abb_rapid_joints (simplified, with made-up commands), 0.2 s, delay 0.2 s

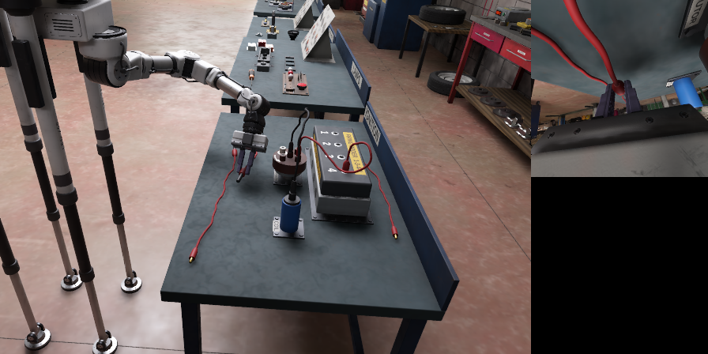R joints -67 80 101 109 -116 -64 -109, 660 -55 832, -14 -65 -75, 98 -22 0, 18. Torso joints 642. Base. Camera 732 -1163 1502, 0 85 -53, 100 4 6
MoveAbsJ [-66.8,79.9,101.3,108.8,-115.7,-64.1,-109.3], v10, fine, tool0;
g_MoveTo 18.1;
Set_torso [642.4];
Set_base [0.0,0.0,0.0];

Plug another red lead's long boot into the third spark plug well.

MoveAbsJ [-62.5,86.2,98.9,105.8,-114.2,-74.7,-100.3], v150, fine, tool0;
g_MoveTo 0.5;
Set_base [-0.1,0.0,0.0];
